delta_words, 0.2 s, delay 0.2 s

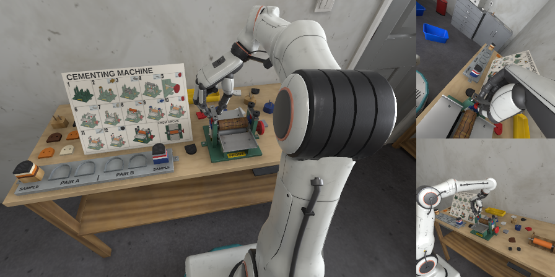R 20 421 545, -1 100 0, -98 -1 -18, 13, tips 22 49 176, 34 84 178, 8 83 178, -15 60 80, -31 59 72. Base. Head -10 46. Camera 588, 0 72 70, 100 0 0

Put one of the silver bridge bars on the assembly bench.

R right 58 up 40 near 1 cw 9 close 13t502514496i499494498m500494497r500500501l501500501 B500500500 E501500
